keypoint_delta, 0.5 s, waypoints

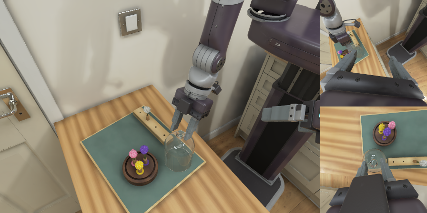R 58 487 377, -26 93 -27, -73 0 68, 40. L 275 351 298, -29 73 62, 93 37 0, 94. Camera 651, -1 71 70, 100 1 0

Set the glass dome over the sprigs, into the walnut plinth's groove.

R496512497485500514518501483 L500500500
